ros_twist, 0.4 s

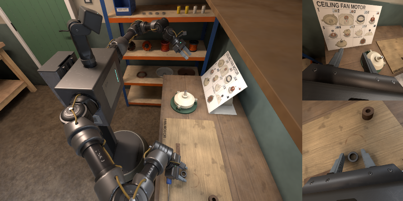R 534 -334 831, 64 -10 -76, -16 -99 0, 50. L 576 406 1078, 71 -34 -62, -42 -91 1, 56. Base. Camera 421 -573 1628, -10 68 -73, 99 10 -4

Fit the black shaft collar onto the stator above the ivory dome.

right_twist: {linear: {x: 0.001, y: 0.000, z: 0.000}, angular: {x: 0.00, y: 0.00, z: 0.00}}
right_gripper: {position: 0.009}
left_twist: {linear: {x: 0.000, y: 0.000, z: 0.000}, angular: {x: 0.00, y: 0.00, z: 0.00}}
left_gripper: {position: 0.056}
cmd_vel: {linear: {x: 0.000, y: 0.000}, angular: {z: 0.000}}
